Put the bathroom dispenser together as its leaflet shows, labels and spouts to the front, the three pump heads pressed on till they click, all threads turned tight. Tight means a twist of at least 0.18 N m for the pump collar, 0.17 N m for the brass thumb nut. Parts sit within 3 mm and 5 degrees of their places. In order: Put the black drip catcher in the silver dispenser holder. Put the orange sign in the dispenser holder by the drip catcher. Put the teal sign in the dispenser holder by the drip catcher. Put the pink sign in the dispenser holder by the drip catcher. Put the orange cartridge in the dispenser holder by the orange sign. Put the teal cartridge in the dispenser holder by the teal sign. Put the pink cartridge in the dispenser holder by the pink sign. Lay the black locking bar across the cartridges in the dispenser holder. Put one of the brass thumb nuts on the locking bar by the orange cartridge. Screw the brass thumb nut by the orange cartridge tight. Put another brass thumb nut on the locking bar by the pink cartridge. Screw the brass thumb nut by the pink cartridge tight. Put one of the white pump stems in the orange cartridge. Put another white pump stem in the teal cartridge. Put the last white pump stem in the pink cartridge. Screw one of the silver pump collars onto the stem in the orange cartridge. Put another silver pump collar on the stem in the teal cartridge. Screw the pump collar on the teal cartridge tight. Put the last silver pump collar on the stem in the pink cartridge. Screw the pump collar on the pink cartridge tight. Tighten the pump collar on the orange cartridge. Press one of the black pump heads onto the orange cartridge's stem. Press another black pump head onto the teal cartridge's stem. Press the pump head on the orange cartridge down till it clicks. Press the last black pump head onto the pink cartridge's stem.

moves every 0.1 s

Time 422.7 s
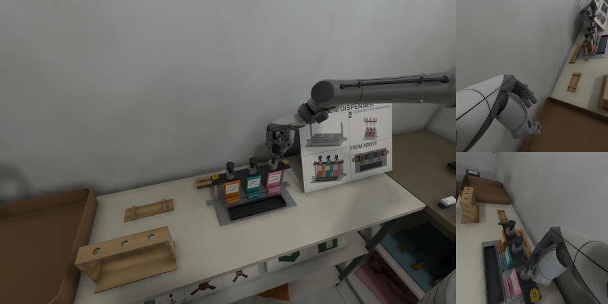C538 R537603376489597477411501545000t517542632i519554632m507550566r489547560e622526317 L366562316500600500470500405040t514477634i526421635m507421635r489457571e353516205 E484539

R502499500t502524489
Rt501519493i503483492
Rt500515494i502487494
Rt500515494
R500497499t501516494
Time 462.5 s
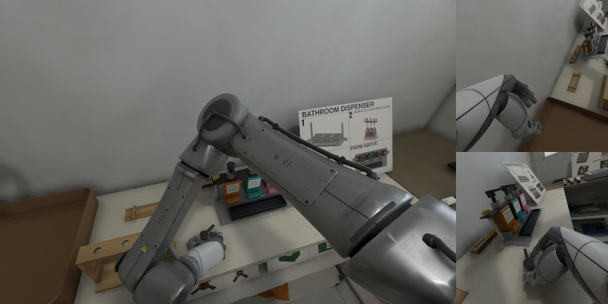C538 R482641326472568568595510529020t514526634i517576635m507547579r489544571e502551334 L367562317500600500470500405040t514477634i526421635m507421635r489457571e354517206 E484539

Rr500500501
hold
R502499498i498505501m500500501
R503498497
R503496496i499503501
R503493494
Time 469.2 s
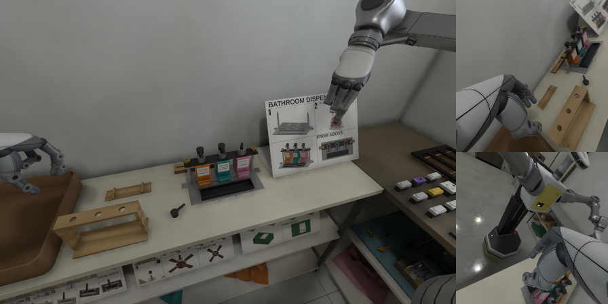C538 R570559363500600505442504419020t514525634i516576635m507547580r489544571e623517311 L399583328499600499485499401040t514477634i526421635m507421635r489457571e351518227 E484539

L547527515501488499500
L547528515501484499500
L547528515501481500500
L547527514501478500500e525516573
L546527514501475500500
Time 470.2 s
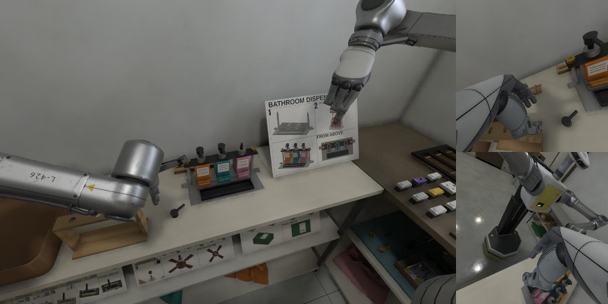C539 R570559363500600505442504419020t514525634i516576635m507547580r489544571e623517310 L444614343500600499563499422040t514477634i526421635m507421635r489457571e383538295 E484539

L522535506500468501500e545534533
L515532504500472501500e537531524
L510527502500476500500e529527516
L506520500500483500500e519521509
L503514500500489500500e514515506
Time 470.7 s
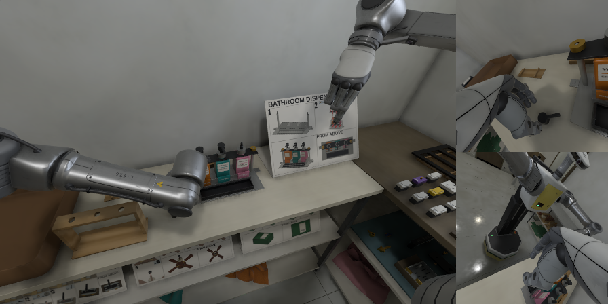C539 R569559362500600505442504419020t514525634i516576635m507547580r489544571e623517310 L454632346500600499594500466040t514477634i526421635m507421635r489457571e400553307 E484539

L500506500501494500500
L500502499
hold
hold
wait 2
L498499498
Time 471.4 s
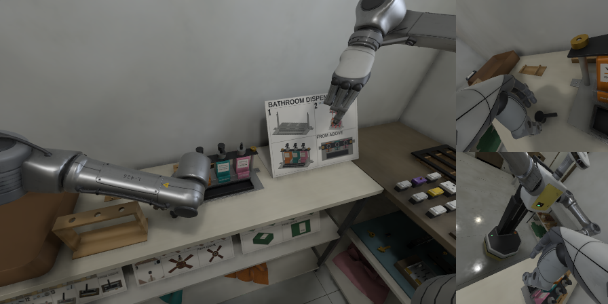C539 R569559362500600505442504419020t514525634i516576635m507547580r489544571e623517310 L454634347500600500596500471040t514477634i526421635m507421635r489457571e402555307 E484539

hold
hold
L499499499
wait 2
L500505499
L501512498
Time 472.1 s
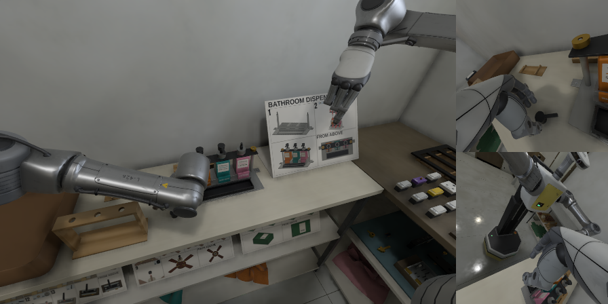C539 R569559362500600505442504419020t514525634i516576635m507547580r489544571e623517311 L454635347500600500596500471040t514477634i526421635m507421635r489457571e402555307 E484539

L501514498
L500511499500500500500
L500508499
L499506499
L499504498
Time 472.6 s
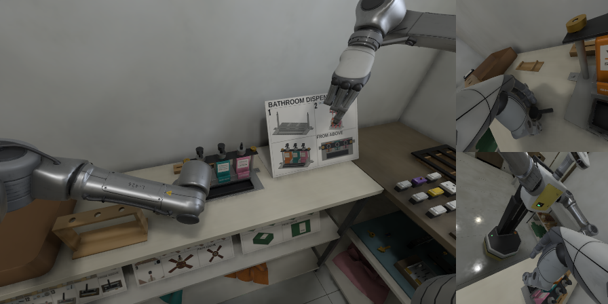C539 R569559362500600505442504419020t514525634i516576635m507547580r489544571e623517310 L454641347500600500596500471040t514477634i526421635m507421635r489457571e403559307 E484539

hold
hold
hold
Lt501496500i500503500m500504500
Lt501495500i500504500m500505500
Lt501495500i500504500m500505500
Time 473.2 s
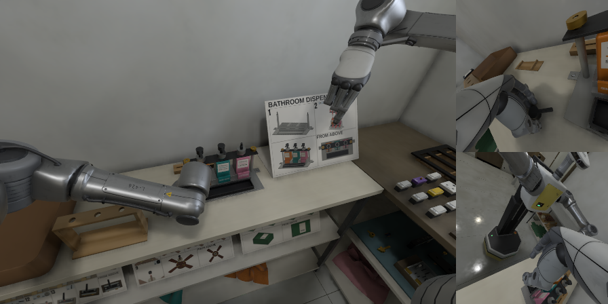C539 R569559362500600505442504419020t514525634i516576635m507547580r489544571e623517310 L454641346500600500596500471033t515474634i526424635m507425635r489457571e403560307 E484539

Lt501495500i500504500m500505500
Lt501496500i500504500m500505500
Lt501496500i500504500m500505500
Lt501496500i500504500m500505500
Lt501496500i500504500m500505500
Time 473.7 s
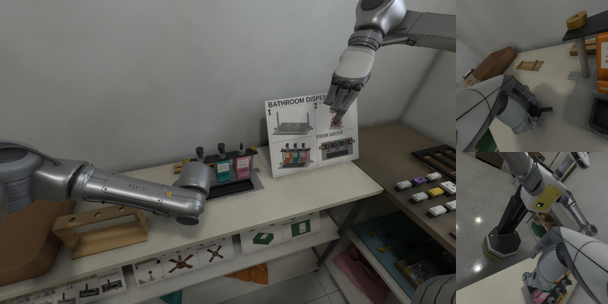C539 R569559362500600505442504419020t514525634i516576635m507547580r489544571e623517310 L454641346500600500596500471021t515468634i526430635m507432636r489457571e403560307 E484539

Lt501496500i500504500m500506500
Lt500499499i499500500m500501499
Lt501491497i499502499m500503498r500500499
Lt502483495i499506498m499506497r500500497
Lt502480494i499509497m499510496
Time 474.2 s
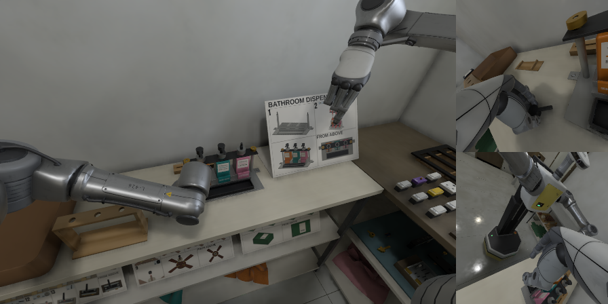C539 R569559362500600505442504419020t514525634i516576635m507547580r489544571e623517310 L454641346500600500596500471016t516465634i526431635m506434635r489457569e403560307 E484539

Lt501482494i498510497r500500497
Lt501483494r500500497
Lt501483494r500500497
Lt501483494i499511497r500500497
Lt501483494r500499497
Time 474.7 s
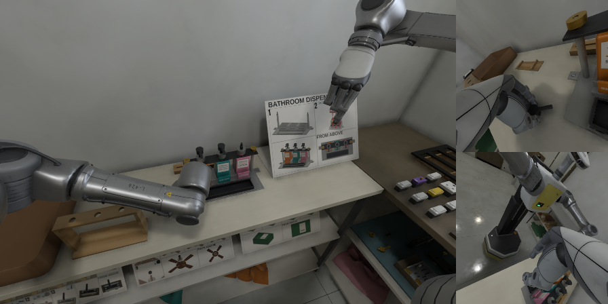C539 R569559362500600505442504419020t514525634i516576635m507547580r489544571e623517310 L454641346500600500596500471015t516464633i526431635m506435635r489456565e403560307 E484539

Lt501483495r500499497
L500495499500501500500t500483495r500499497
L500488499500502500500t500483494i498510497
L500478500500506500500t500482494r500499498e497482500
L501467501501514500500t500482494r500498499
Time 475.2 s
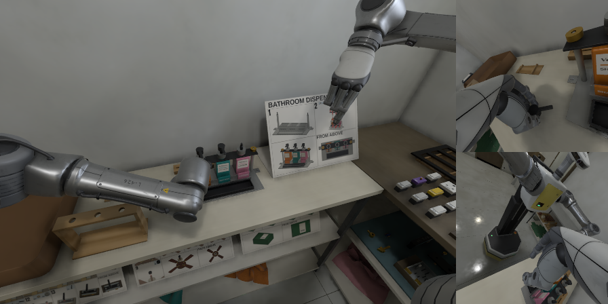C539 R569559362500600505442504419020t514525634i516576635m507547580r489544571e623517310 L455635347500600500593500464015t516464634i526432635m506435635r489455561e402556307 E484539

L503456502501522500500t500482494
L505449503500528500500t500483494
L507446505500532500500t500483494e483458488
L509448507501533500500t500483494e483461486
L510454508501533500500t500483494e481468484
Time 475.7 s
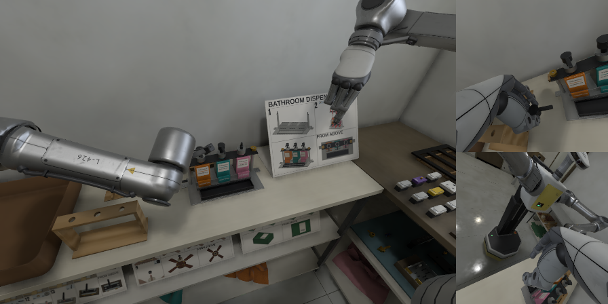C539 R569559362500600505442504419020t514525634i516576635m507547580r489544571e623517311 L459608350499600501560501420015t516465634i526432635m506435635r489453560e393535302 E484539

L512459510501534499500t500483495e483475484
L514466512500534499500t500483495
L516471514500533499500t500483495
L518479516501533498500t499482494m500508497
L521487518501534498500t499482494e495501497
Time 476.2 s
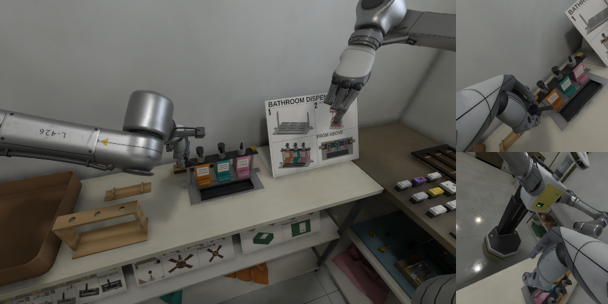C539 R569558363500600505442504419020t514525634i516576635m507547580r489544571e623517311 L467593357500600501508501400015t516465634i526432635m506435635r489453560e387526296 E484539

L524491521501534498500t499482494e502501502
L526493523501533498500t499482494e508501506
L531493527501532498500t499482494
L536493531500532498500t499482494
L540492534500528498500t499482494
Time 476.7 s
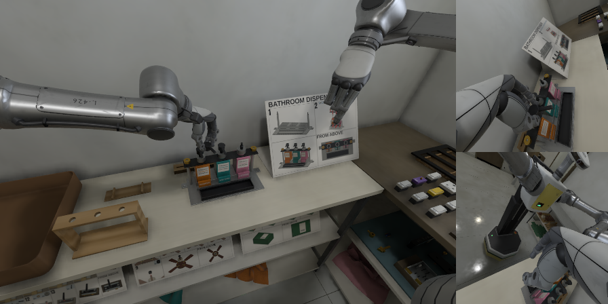C539 R569559362500600505442504419020t514525634i516576635m507547580r489544571e623517311 L485589373502600500444501417015t516465634i526432635m506435635r489453560e394525300 E484539

L543492537501521498500t499482494
L544495537501514498500t499483494
L543503536500510498500t499483494
L537513531500508499500t499483494
L527524522501507499500t498483494e543529515
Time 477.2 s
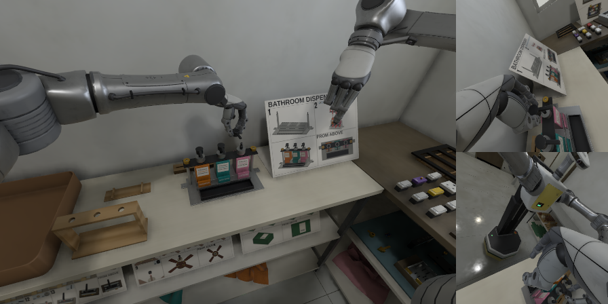C539 R569559362500600505442504419020t514525634i516576635m507547580r489544571e622517310 L506591391503600499425502434015t516465634i526432635m506435635r489453560e420532312 E484539

L517527513501506499500t498483494e530526509
L508524506501504499500t498483494
L503515502501502499500t498483494
L501507499t498483494
Lt498483494
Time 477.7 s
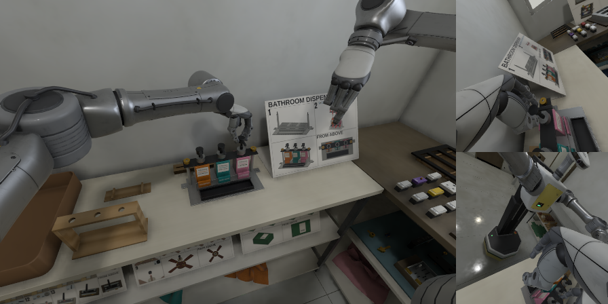C539 R569559362500600505442504419020t514525634i516576635m507547580r489544571e623517310 L510600395504600499421503438015t516465634i526432635m506435635r489453560e428540315 E484539

Lt498483494
Lt498483494
L499499499t498483495i498511497
L500500500t498483495
L501501499500501500500t497483494
L500501498t498482494m500507497
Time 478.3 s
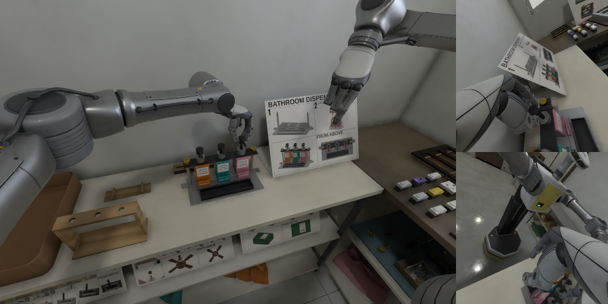C539 R569559362500600505442504419020t514525634i516576635m507547580r489544571e623517310 L510600395505600499422503438015t516465634i526432635m506436635r489453560e429541315 E484539

L499501498t497482494
L499500498t497482494
Lt497482494
Lt497482494
Lt497482494
Lt497482494i498510496
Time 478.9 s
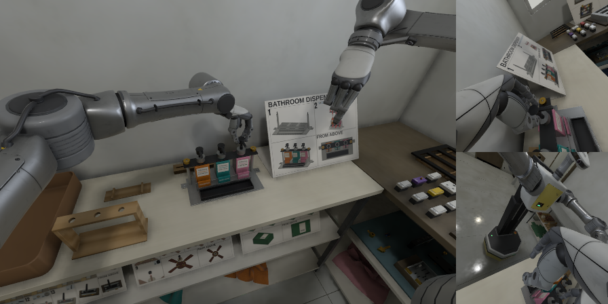C539 R569559362500600505442504419020t514525634i516576635m507547580r489544571e623517310 L510601395504600499421503439015t516465634i526432635m506436635r489453560e429541315 E484539

Lt497482494
Lt497482494
Lt497482494
Lt497482494
Lt497482494
Lt496482494
Lt497479492i498512496m500508496
L500499497t498473489i497515495m500511495
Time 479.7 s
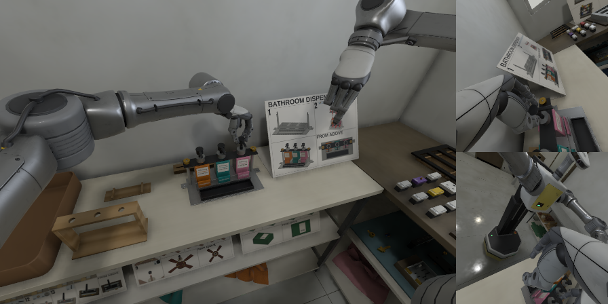C539 R569559362500600505442504419020t514525634i516576635m507547580r489544571e623517310 L510601395504600499421503439015t516465634i526432635m506436635r489453560e429541315 E484539

L500500497t498472489
L499499498t498472489i497516494m500512494
Lt498473489i498517494
L499500498t498472489
L499502498t498472489
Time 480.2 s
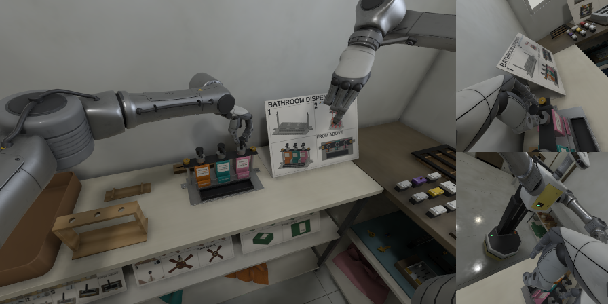C539 R569559362500600505442504419020t514525634i516576635m507547580r489544571e623517310 L510601395504600499421503439014t516464634i526432635m507436635r489453560e429542315 E484539

L499503498t498472488
L499504498t498472488
L499505498t497473489m499511495
L499506498t497473489
L499507498t497473489
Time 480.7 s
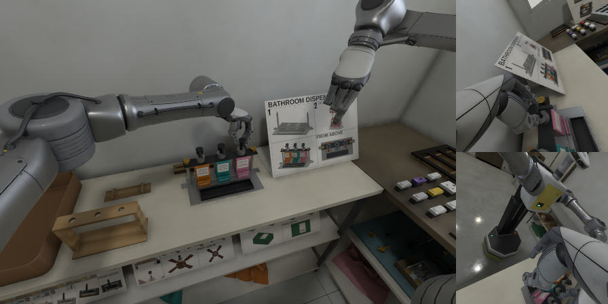C539 R569559362500600505442504419020t514525634i516576635m507547580r489544571e623517310 L510603395505600500421503439013t516464633i527433635m507436634r489453560e429543315 E484539

L499508498t497473489
L499510498t497473489
L499511498t497474489
L499512498t497474489
Lt497474489
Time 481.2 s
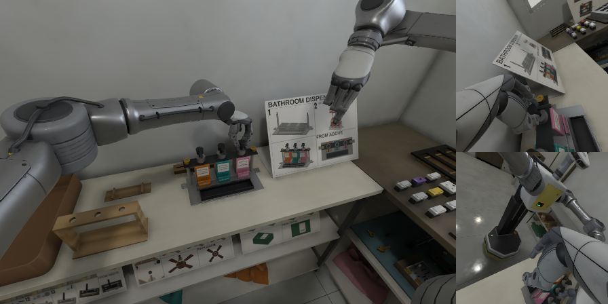C539 R569559363500600505442504419020t514525634i516576635m507547580r489544571e622517311 L510606396505600500421504439013t516464633i527433635m506437634r489453560e429545315 E484539

Lt497473489
L499505498t497473489
L499503498t497473489
L499501498t497473489
L499498498t497473489
Lt497473489i496516494
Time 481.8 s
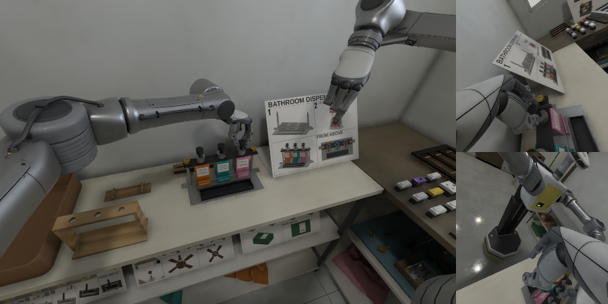C539 R569559362500600505442504419020t514525634i516576635m507547580r489544571e622517311 L510605395504600499421503439013t516464633i527433635m506437634r489453560e429544315 E484539

L499498497t497474490m500510496
Lt495481493i497512496m500507498r500500499
Lt495482494
Lt495482494
L499499498500502500500t495481494
L499499498500503500500t495478492i497514495m500509496
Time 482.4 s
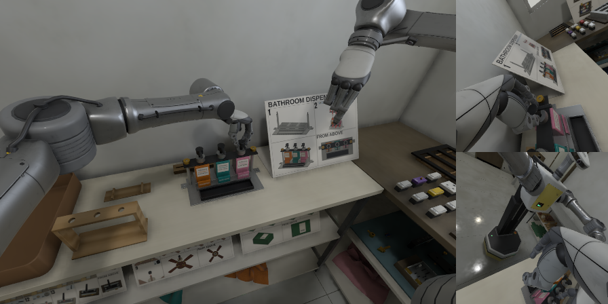C539 R569559362500600505442504419020t514525634i516576635m507547580r489544571e623517310 L510605395504600499421503439014t516464634i526433635m506436635r489453560e429544315 E484539

L499499498500503500500t495482493i497512496m500507497
Lt494482493
Lt494482494
Lt494482494
Lt495483494i498511496m500506497
Lt497492498i499505499m500503499
Lt500500499i500499500m500500501
Lt500501500m500499500
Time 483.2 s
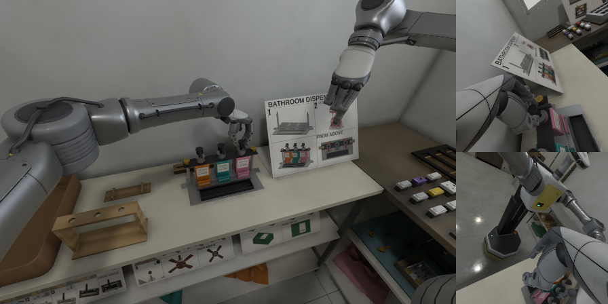C539 R569559362500600505442504419020t514525634i516576635m507547580r489544571e622517310 L510605395504600499419503442015t516465634i526431635m506436635r489453560e430545315 E484539

hold
Lt500501500i499500500m500499499
Lt500502500i500499500m500498500
Lt499506500i500494500m500493500r500501502
Lt499509500i500490500m500486500r500502505
Lt499508500i500490500r500501507
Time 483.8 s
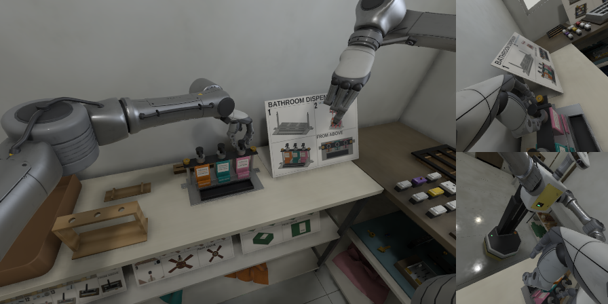C539 R569559362500600505442504419020t514525634i516576635m507547580r489544571e623517310 L510605395504600499419503442030t515472634i526424635m506427635r489455562e430545315 E484539

Lt499505500i500496500m500494500r500501506
Li500501500r500501506
hold
Lr500501503
hold
hold
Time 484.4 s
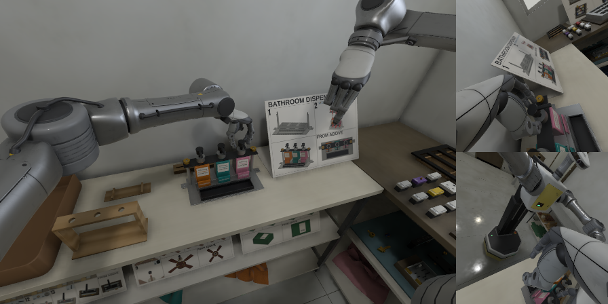C539 R569559362500600505442504419020t514525634i516576635m507547580r489544571e623517310 L510605395504600499419503442040t514477634i526421635m506421635r489457571e430545315 E484539

L500486498t499504500i500497500m501497500e505492500
L497473497500499500500t499507500i500493500m501494500
L482466489500498500500t498510500i500491500m500491500
L466468480500496500500t498510500i500490500m500490500
L455472475500495500500t499509500i500492500m500491500e452473485
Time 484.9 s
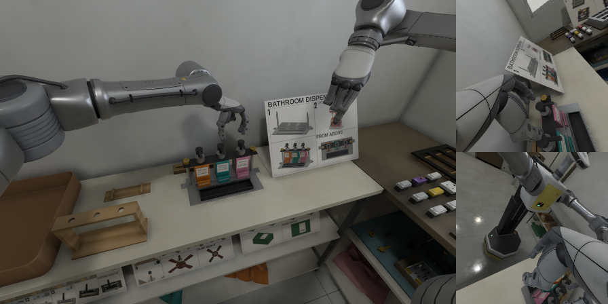C539 R569559362499600505442504419020t514525634i516576635m507547580r489544571e622517310 L503593391504600500421503439059t513487634i526412635m507412635r489457571e419536312 E484539

L452478473500494500500
L452482473500494501500m500498500
L452484473499494501500i500499500
L451486473499494500500
L450488472499494500500e458488471
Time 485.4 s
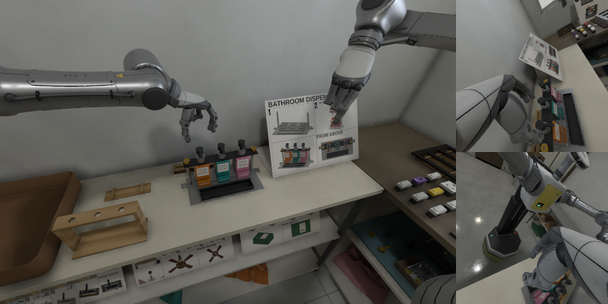C539 R569559362499600505442504419020t514525634i516576635m507547580r489544571e623517310 L476583376504600501429504430070t512492634i526407635m507406635r489457571e393525299 E484539

L449489472499495501500e461489469
L450489472499495501500e464491468
L450489472499494501500e465492465
L450489472499494501500e467492463
L450489473499494500500e470493462
